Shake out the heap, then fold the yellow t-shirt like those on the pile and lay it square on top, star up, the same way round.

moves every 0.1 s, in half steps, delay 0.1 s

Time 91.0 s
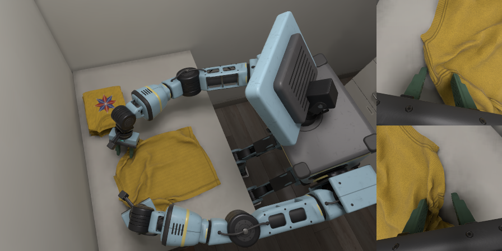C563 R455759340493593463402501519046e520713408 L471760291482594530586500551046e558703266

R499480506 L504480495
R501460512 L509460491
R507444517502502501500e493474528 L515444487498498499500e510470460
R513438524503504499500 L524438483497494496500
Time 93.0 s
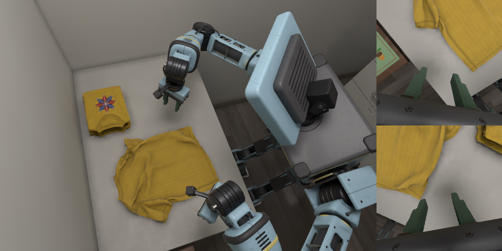C563 R505723384493599489415500553046e533697457 L535719286489599507551500586046e586682223

R569494542504512495500 L578492517498486495500
R562496538504510497500 L569494517498488495500
R550498530502508496500 L556496513498490495500
R537500520502506496500 L540498510499492497500
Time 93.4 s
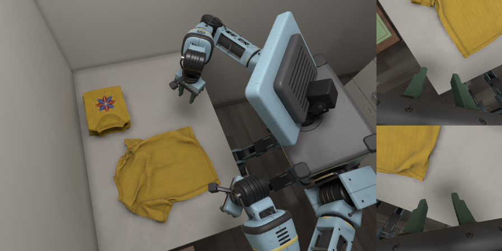C563 R520722393494600493420500560046e541695467 L551717289491600504541500591046e591680220

R520500509 L520500505
hold
hold
hold
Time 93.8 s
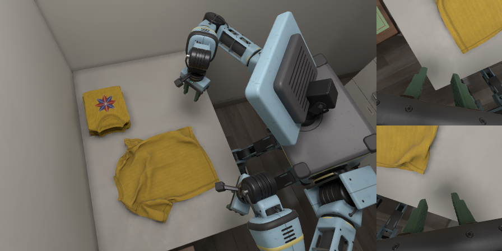C563 R523722395495600493421500562046e544694470 L555717290492600503539500592046e592679220

R498510495500504500505 L501512507501494498540
R499520488501510498500 L499524515499486497540
R499530484501514498500 L498534519499482497540e483500512
R498534481501516498500 L496540522501478498540e481508513
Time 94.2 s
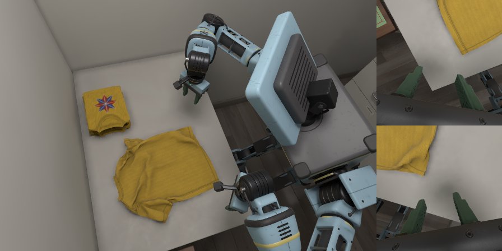C563 R523725394495600494425501566051e543695469 L555720292493600503532500595069e590680221

R499538479503518499500 L497542525501474498534e475514515
R498540477503520499500 L497544525501472498500
R498540477502520496500 L497546525499472497500
R500540478502518496500 L496548527499474497500
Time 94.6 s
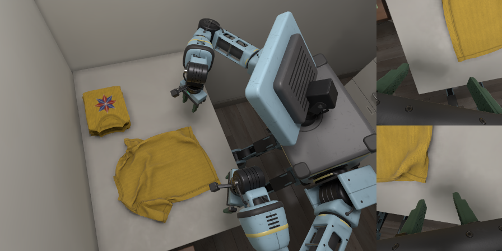C563 R523733389496600496435501576051e540699465 L555730298494600501513499599110e585682224

R500540478503518499500e486512482 L496548527501474498500
R500540478503520499500 L497546525502472496500
R498538477501520498500 L497546525502472496500
R498540477501520498500 L496546527501474498500
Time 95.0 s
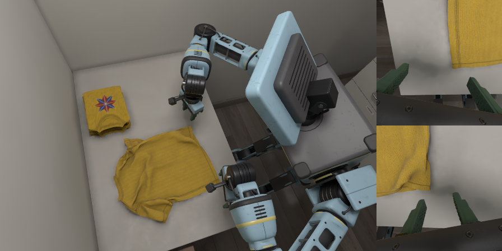C563 R522742384498600498447500585051e536702461 L554740304497600501491499600110e579687229

R500540478501520498500 L496546527499474497500
R499540479501518498500 L497546525499474497500
R498536481503516499500 L498540523501476498500
R500530482503514499500 L497534521501480498500e485516517
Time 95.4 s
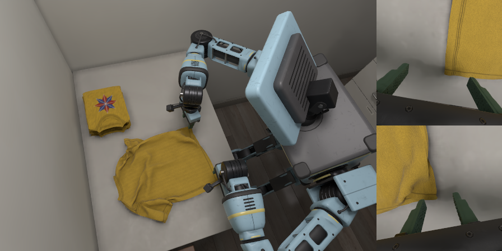C563 R522751379499600499460500592051e534707456 L554751309499600500472500596110e574693234

R500524487501512498500 L498528514501484498500e489510515
R501518489500508500500 L498520513500488500500
R500508496500504500500 L499510506
L502504501500498500500
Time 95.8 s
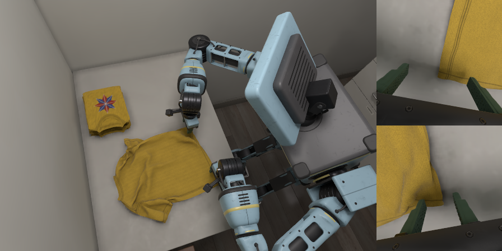C563 R522756376500600500467500594051e532711452 L553756313500600500461500592110e571696237

R500500500
L500500500
hold
R500506500 L500506500
R500514500 L500512500
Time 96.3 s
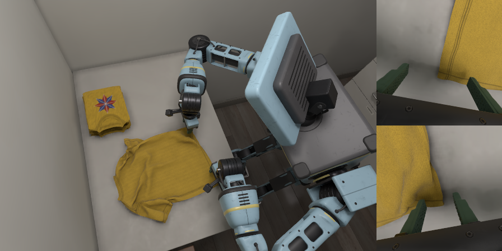C563 R522756376500600500467500594051e532711452 L553756313500600500461500592110e571696237

R500520500 L500518500
R500526500 L500522500
R500528500e503504504 L500526500
R500526500 L500524500
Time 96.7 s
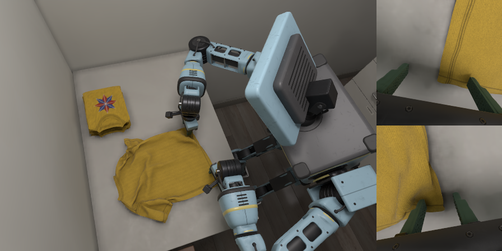C563 R522761376501600500467500594051e533713452 L553761313500600500461500592110e572699238

R499520502 L500518500
R501516503 L500512500
hold
R501516503 L498504499
